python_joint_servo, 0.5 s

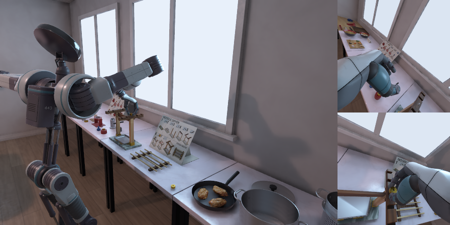R joints 123 19 -116 112 -106 89 -45, 627 7 1108, 0 2 -100, 74 -68 -1, 16, tips 21 40 153, 34 77 154, 9 76 154. L joints 72 97 -65 129 41 -36 126, 616 431 1230, 58 -57 -58, -70 -71 0, 47, tips 21 -24 153, 30 -91 155, 6 -91 154. Torso joints 546. Base. Camera -675 -1155 1577, 83 50 -26, 53 -85 3
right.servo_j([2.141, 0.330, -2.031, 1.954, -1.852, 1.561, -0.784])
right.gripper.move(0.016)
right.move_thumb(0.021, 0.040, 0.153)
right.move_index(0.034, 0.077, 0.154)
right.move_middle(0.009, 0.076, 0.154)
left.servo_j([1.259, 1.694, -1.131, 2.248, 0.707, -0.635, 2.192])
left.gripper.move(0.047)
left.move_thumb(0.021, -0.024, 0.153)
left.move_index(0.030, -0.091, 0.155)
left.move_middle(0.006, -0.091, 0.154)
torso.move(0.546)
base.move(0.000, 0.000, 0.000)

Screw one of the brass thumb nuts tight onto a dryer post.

right.servo_j([2.022, 0.186, -1.960, 1.556, -1.305, 1.886, 0.004])
right.gripper.move(0.002)
right.move_thumb(0.024, 0.056, 0.148)
right.move_index(0.033, 0.069, 0.152)
right.move_middle(0.008, 0.069, 0.151)
left.servo_j([1.256, 1.691, -1.135, 2.246, 0.702, -0.634, 2.194])
left.gripper.move(0.046)
torso.move(0.547)
